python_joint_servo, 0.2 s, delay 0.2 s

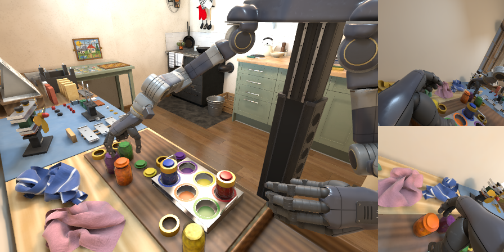R joints 34 57 -74 81 20 -80 65, 609 -195 138, 2 0 -100, 91 -41 2, 64, tips 15 7 125, 24 86 126, 6 86 125, -10 40 60, -22 40 53. L joints 88 22 -55 92 100 -84 -14, 435 252 237, 7 -92 -38, -95 6 -31, 77, tips 15 -1 124, 21 -93 126, 4 -92 125, -13 -93 122, -28 -94 107. Torso joints 639. Base. Camera 757 375 524, -52 -72 -47, -81 59 0
right.servo_j([0.593, 0.992, -1.300, 1.415, 0.352, -1.399, 1.129])
right.gripper.move(0.064)
right.move_thumb(0.015, 0.007, 0.125)
right.move_index(0.024, 0.086, 0.126)
right.move_middle(0.006, 0.086, 0.125)
right.move_ring(-0.010, 0.040, 0.060)
right.move_little(-0.022, 0.040, 0.053)
left.servo_j([1.544, 0.383, -0.954, 1.601, 1.745, -1.467, -0.241])
left.gripper.move(0.077)
left.move_thumb(0.015, -0.001, 0.124)
left.move_index(0.021, -0.093, 0.126)
left.move_middle(0.004, -0.092, 0.125)
left.move_ring(-0.013, -0.093, 0.122)
left.move_little(-0.028, -0.094, 0.107)
torso.move(0.639)
base.move(0.000, 0.000, 0.000)

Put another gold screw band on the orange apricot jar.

right.servo_j([0.910, 0.776, -1.567, 1.762, 0.167, -1.468, 1.209])
right.gripper.move(0.068)
right.move_thumb(0.015, 0.005, 0.125)
right.move_index(0.024, 0.088, 0.126)
right.move_middle(0.006, 0.088, 0.125)
right.move_ring(-0.010, 0.040, 0.063)
right.move_little(-0.021, 0.039, 0.059)
left.servo_j([1.543, 0.383, -0.955, 1.598, 1.745, -1.466, -0.243])
left.gripper.move(0.076)
left.move_index(0.021, -0.093, 0.125)
left.move_ring(-0.013, -0.092, 0.122)
left.move_little(-0.027, -0.094, 0.108)
